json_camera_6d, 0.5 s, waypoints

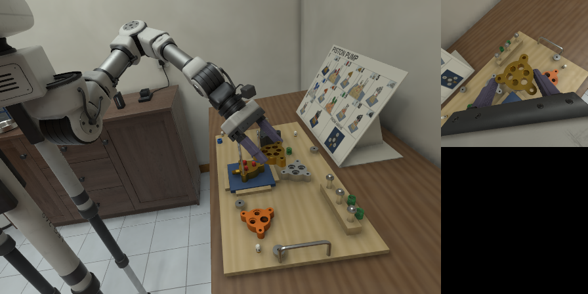R 121 5 606, 67 74 -1, -57 51 -65, 76. Base. Camera 504, -17 -84 -52
{"arm": {"position": [0.121, 0.005, 0.606], "rotation": [0.476, -0.440, -0.761, -0.567, 0.508, -0.648], "gripper": 0.076}, "base": [0.000, 0.000, 0.000]}

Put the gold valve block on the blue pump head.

{"arm": {"position": [0.072, -0.070, 0.637], "rotation": [0.120, -0.260, -0.958, -0.932, 0.303, -0.198], "gripper": 0.065}, "base": [0.000, 0.000, 0.000]}
